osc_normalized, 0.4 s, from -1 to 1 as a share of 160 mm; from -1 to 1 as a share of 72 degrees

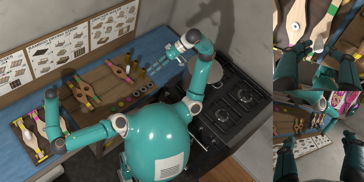R 181 37 636, 0 67 -75, -64 57 51, 126, tips 0 -75 146, 12 74 147, -12 74 147. L 313 543 118, -4 0 -100, 69 -73 -3, 32, tips 0 25 145, 12 -24 147, -12 -24 146. Base. Camera -487 497 1600, 48 -28 -83, -32 -94 13

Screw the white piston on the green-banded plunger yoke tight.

[0.000, 0.000, 0.000, 0.000, 0.000, 0.000, -1.00, 0.000, 0.000, 0.000, 0.000, 0.000, 0.000, 0.000, 0.000, 0.000, 0.007, -0.001, 0.002, 0.006, -0.001, 0.714, 0.50, 0.000, 0.000, 0.000, 0.000, 0.000, 0.000, 0.000, 0.000, 0.000, 0.000, 0.000, 0.000]
